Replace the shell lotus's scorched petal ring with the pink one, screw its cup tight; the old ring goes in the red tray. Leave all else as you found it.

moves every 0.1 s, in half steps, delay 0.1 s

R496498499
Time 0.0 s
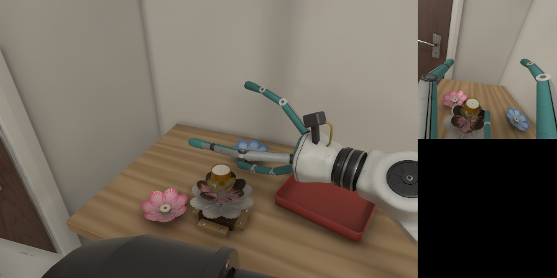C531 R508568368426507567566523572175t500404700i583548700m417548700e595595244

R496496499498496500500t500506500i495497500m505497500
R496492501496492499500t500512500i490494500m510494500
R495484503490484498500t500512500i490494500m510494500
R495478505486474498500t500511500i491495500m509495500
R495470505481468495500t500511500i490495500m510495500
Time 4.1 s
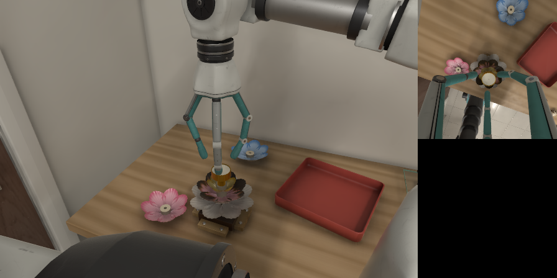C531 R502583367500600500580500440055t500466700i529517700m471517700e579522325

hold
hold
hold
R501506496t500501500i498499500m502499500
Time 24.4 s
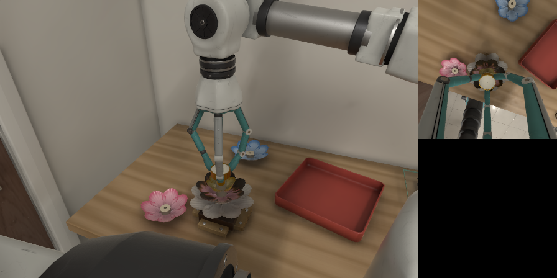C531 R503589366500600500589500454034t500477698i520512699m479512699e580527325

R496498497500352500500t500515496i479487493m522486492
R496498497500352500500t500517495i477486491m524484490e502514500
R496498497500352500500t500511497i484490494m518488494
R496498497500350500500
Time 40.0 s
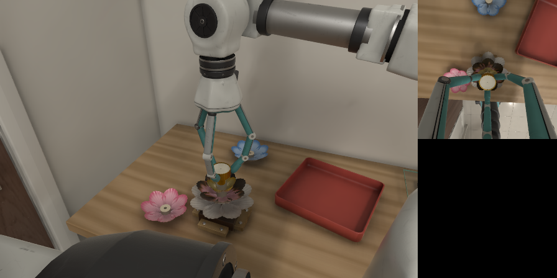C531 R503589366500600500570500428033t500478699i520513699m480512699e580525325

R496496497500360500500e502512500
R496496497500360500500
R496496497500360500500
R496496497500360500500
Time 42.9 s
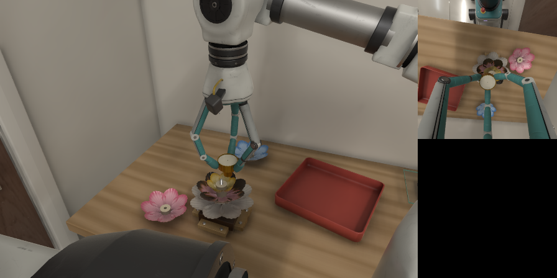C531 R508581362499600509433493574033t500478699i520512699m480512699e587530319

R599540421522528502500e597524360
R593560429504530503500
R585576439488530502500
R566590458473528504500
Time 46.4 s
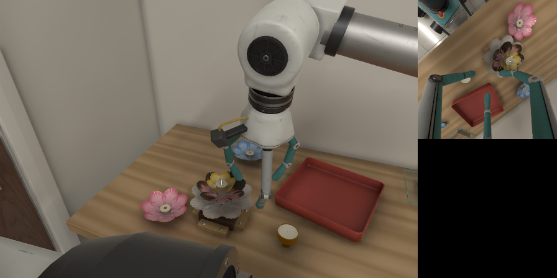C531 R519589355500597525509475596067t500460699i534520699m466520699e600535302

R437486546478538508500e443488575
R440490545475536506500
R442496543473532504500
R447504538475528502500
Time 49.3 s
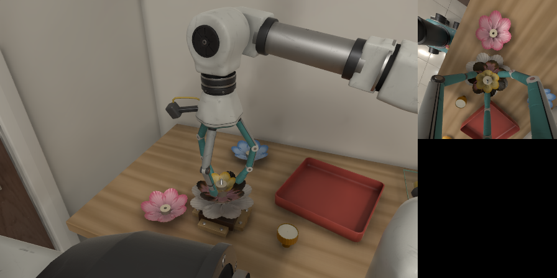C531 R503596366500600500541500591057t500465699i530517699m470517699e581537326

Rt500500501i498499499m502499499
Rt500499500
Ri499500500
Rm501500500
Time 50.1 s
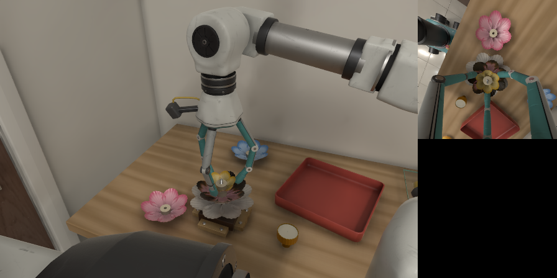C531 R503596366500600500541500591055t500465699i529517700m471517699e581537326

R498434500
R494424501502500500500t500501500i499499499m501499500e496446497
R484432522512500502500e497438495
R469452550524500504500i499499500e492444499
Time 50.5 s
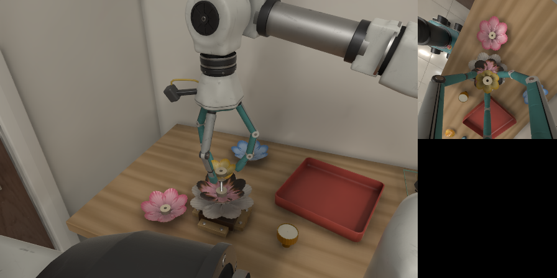C531 R503586366500600501541499591055t500465699i529517699m471517699e580533326

R457484576534500506500
R449510595537500508500
R446534602529498509500
R446548604517498507500
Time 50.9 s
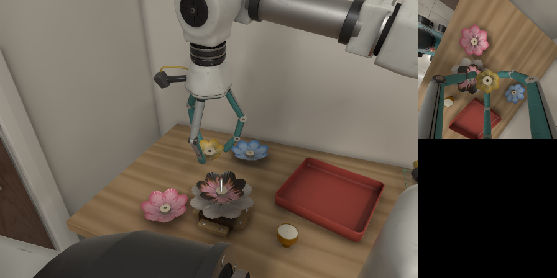C531 R496584379497598518541485590055t500465699i529517700m471516699e578526327

R449564599497498504500
R454578592484500499500
R463592573470500497500
R475598555464500496500
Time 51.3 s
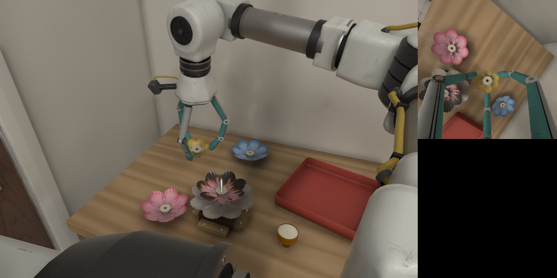C531 R489594395495599516541488590055t500465699i529517700m471516699e568531334

R482592532466500494500
R491582517474500496500
R495562505
R498544500494500499500
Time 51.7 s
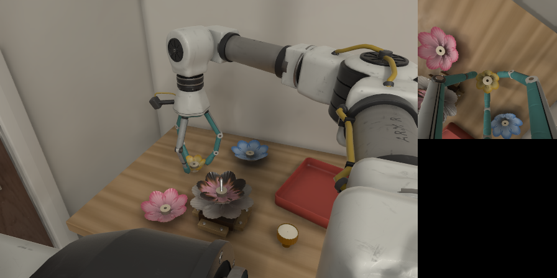C531 R486609400497600497541504591055t500465699i529517700m471516699e555539342

hold
Rt500499500i501500500m499500500
R498500500t500498500i501501500m499501500
Rt500497500i502501500m498501500
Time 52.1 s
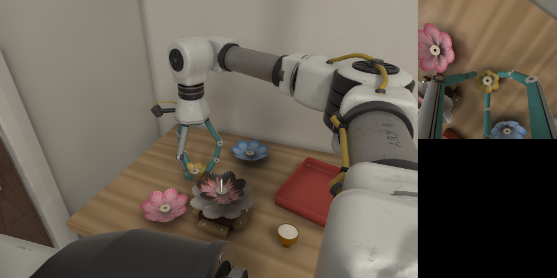C531 R486614400497600496541505591056t500465699i529517700m471516699e554542342

Rt500497500i504503500m496502500
Rt500496500i505503500m495503500
hold
hold
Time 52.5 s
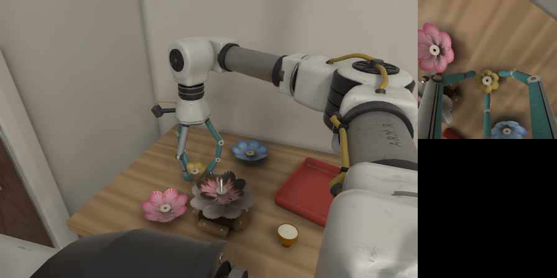C531 R486614400497600496541505591065t500460699i534519700m466519699e554542342

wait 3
R498482498t500494500i505503500m495503500
R498464498502500500500t500489500i510506500m490506500
R500438490512500502500t500485500i514508500m486508500
R503420480524500504500t500484500i515509500m485509500
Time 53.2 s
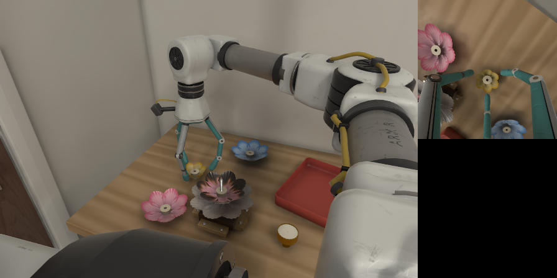C531 R487612400497600496541505591079t500453699i540523700m460523699e554541342

R513410460536500504500t500488500i511506500m489507500
R524408439540502505500
R536418417534502504500m498501500
R546432398524502502500
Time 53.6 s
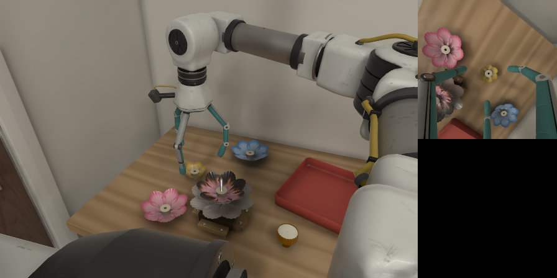C531 R488599396495599512541491591113t500437699i555531700m445532699e565534337

R552452387505502497500
R554468383487502494500
R550488395471502491500
R544506410465502492500
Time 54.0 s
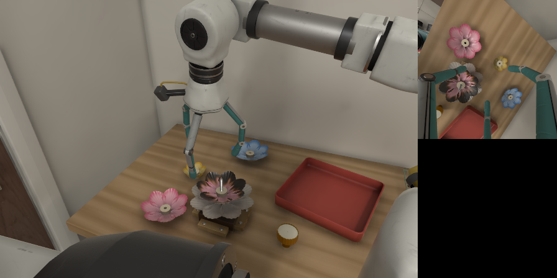C531 R496590380495598521542483589114t500436699i555531700m445532699e579530327

R531524438467502492500
R517532462475500494500
R507526483485500495500
hold
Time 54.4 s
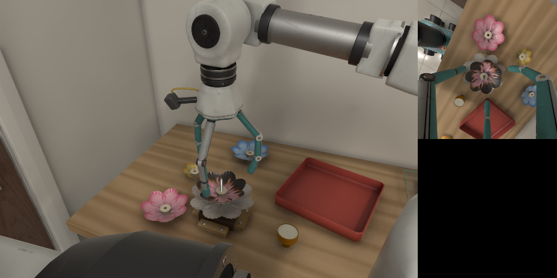C531 R503592367499600504543497590114t500436699i555531700m445532699e581531325

hold
hold
hold
R496508497
R496520497500498500500
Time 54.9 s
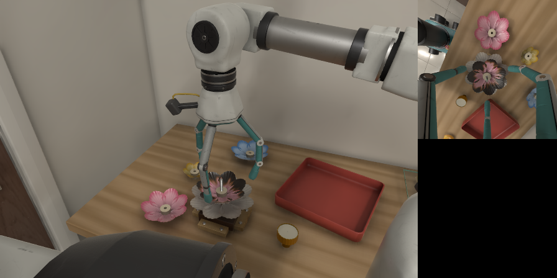C531 R503594366500600500543500590114t500436699i555531700m445532699e581532325

R498534498
R498538500498496500500
R498534500
R498526500
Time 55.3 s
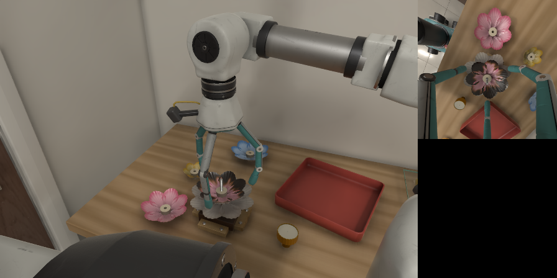C531 R503599366500600500542500591114t500436699i555531700m445532699e581535325

R498516498500500500500
hold
hold
Rt500503500i498499500m503498500
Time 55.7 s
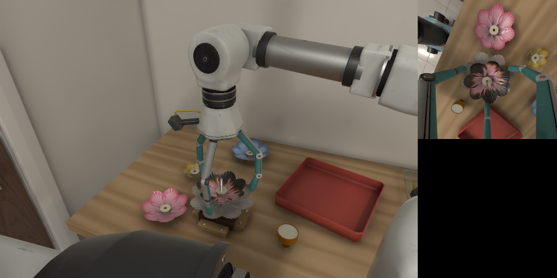C531 R503602366500600499541501591114t500436699i555531700m445532699e581537325

Rt500509500i493496500m508496500
Rt500513500i490494500m511494500
Rt500512500i490494500m511494500
Rt500502500i498499500m502499500
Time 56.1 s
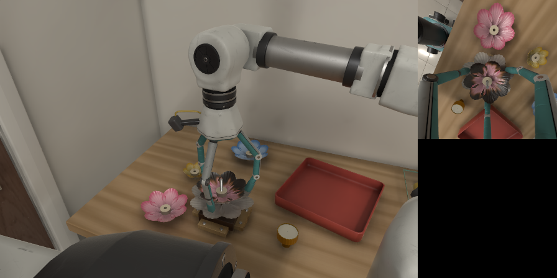C531 R503602366500600499541500591093t500448699i547527700m454527699e581537325

Rt500502500i498499500m502499500
Rt500502500i498499500m502499500
hold
R496498499t500502500
Rm502499500
hold
Ri498499500
hold
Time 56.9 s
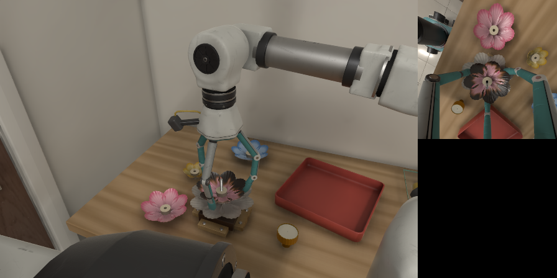C531 R503602366500600499541500591085t500452699i544525700m458525699e581537325

Rm501499500
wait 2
R498480498
R498464498
R498444500e503468496
R498434500
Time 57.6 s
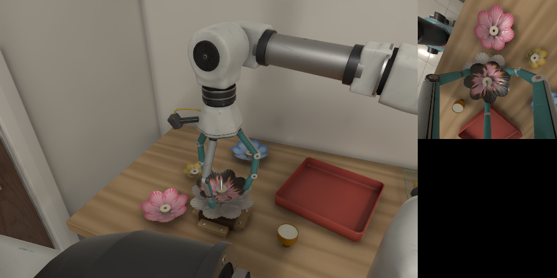C531 R503600366500600499541501591085t500452699i544525700m458524699e581536325

R496426499
R500424498502500500500
R523430498514500500500
R549444500526500502500
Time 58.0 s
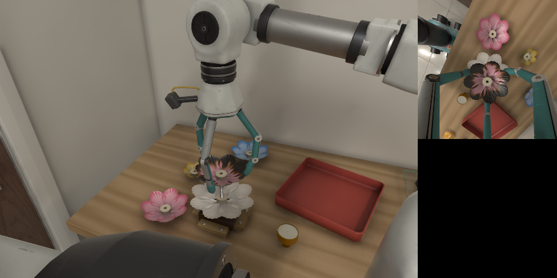C531 R503590366500600500541500591085t500452699i543525700m458524699e581529325

R573464500536500500500
R587482501543500499500m502500500
R595496502543500495500
R603504503544500493500
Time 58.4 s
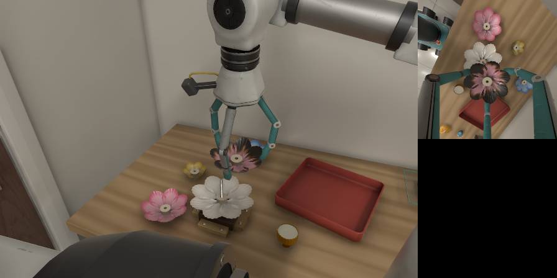C531 R513583367500599517541485590085t500452699i543525700m458524699e590527315

R610510507537502488500m501499500
R618516510527502486500i499498500
R623520515511502486500e550518407
R623524519494502489500e537516427
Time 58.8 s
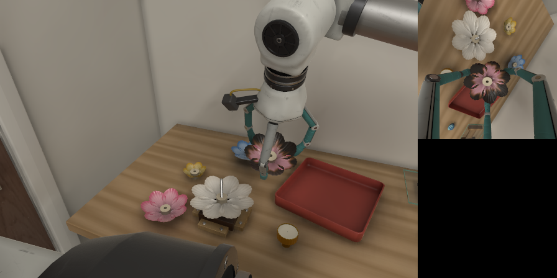C531 R531584370505593537540464584085t500452699i544525700m458524699e602530297

R620530520479502494500i498500500e522514451
R612536521466502498500
R598544521459502503500
R582550518458502507500i499499500
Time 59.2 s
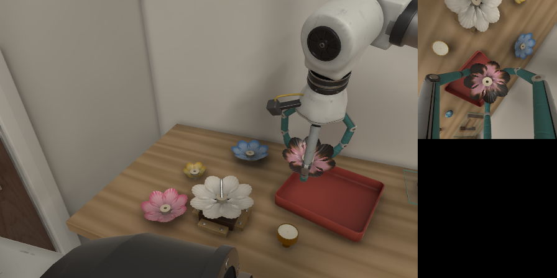C531 R551589372509595530540469586085t500452699i543525700m458524699e607532288

R562558515460500511500
R547560512464500510500
R529554507472500509500
R515544507481500507500
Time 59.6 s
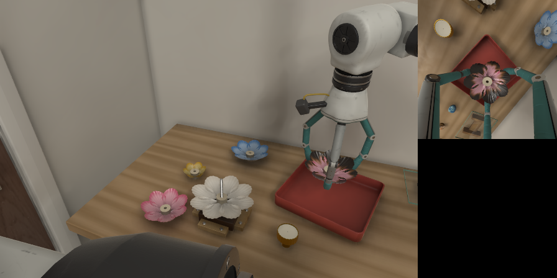C531 R563598373503600507541492591085t500452699i544525700m458524699e605536292

R506528501
R500512500
hold
hold
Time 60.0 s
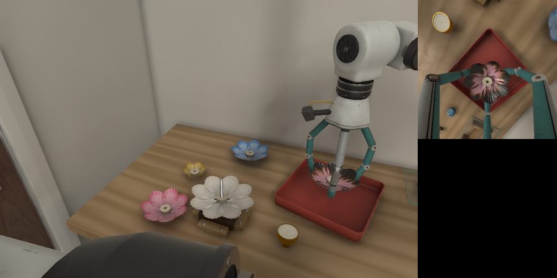C531 R566605374500600499541501591085t500452699i544525700m458524699e604538295

hold
R496510497
R496524497
R496538497498500498500
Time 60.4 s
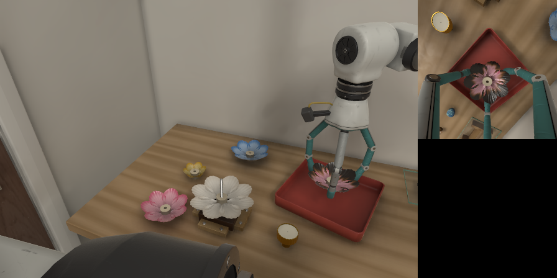C531 R565606374500600499541501591085t500452699i544525700m458524699e604538295

R498544500
R498540502
R498532500500500500500t500501500
R498518498m501500500
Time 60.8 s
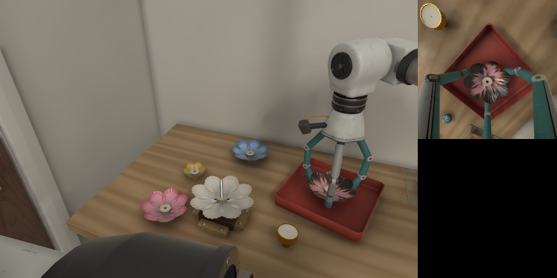C531 R565613374501600498541502591085t500452699i544525700m458524699e604541295

Rt500499500i501500500m499500500
Rt500498500i501501500m499501500
R496498499t500497500i502501500m498501500
Rt500497500i503502500m497502500
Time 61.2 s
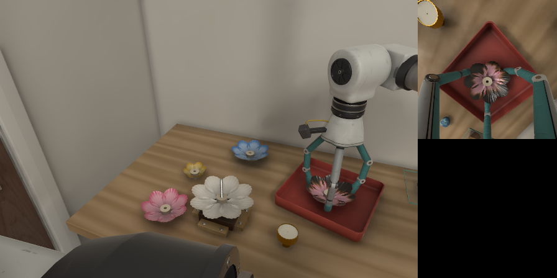C531 R565614374500600498541502591087t500450699i544525700m457525699e604542295

Rt500494500i505503500m495503500
Rt500490500i509506500m491505500
Rt500491500i507504500m492505500
hold
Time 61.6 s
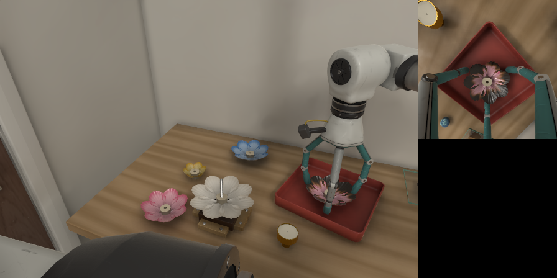C531 R565614374500600498541502591105t500441699i552530700m450529700e604542295

Rt500498500
Rm499500500
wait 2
R498472498t500498500i502501500m498501500
R496446497502500498500
R483422495511494496500e506466487
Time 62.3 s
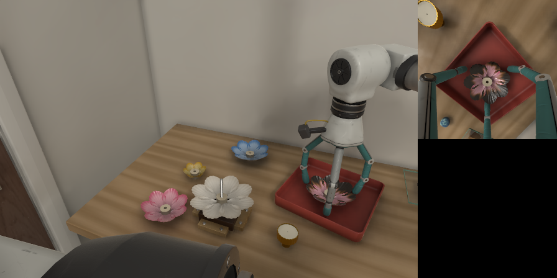C531 R565614374500600498541502591112t500437700i554531700m446531700e604542295

R467416490522490492500
R447424487533486487500
R434438485539484486500
R422452483541482487500
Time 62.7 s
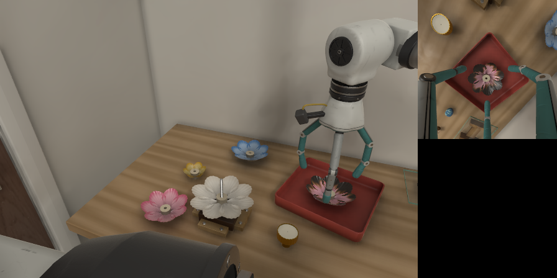C531 R562602374504600508537491593115t500436700i555532700m445532700e605536293

R414464481540482489500
R410470481540480491500
R406476482540478493500
R397480483538476492500
